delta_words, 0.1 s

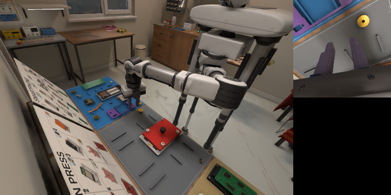R -37 476 544, 1 100 -1, 90 0 44, 29. Base. Camera 556, 4 61 79, 100 -7 0

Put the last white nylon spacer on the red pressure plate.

R left 27 away 46 cw 6 B500500500
